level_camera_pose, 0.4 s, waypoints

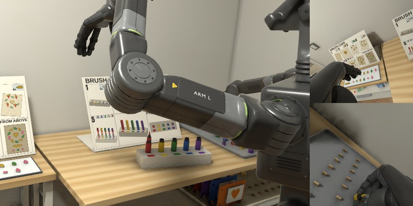R 336 520 1729, 0 100 0, -55 0 83, 2, tips 15 34 124, 16 59 125, 7 44 65, -10 41 58, -21 40 53. L -132 126 978, 0 100 0, 81 0 -58, 96, tips 15 12 123, 21 -106 124, 4 -106 125, -13 -107 122, -28 -104 102. Base. Camera 543, 2 25 97, 100 -8 0
R584630682500600500445500583002t500500500i500500500m500500500r500500500l500500500 L467531494500600500581500442096t500500500i500500500m500500500r500500500l500500500 B500500500

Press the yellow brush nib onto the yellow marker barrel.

R582624678500600500445500583000t502517494i502484494m500501498r500501498l500500499
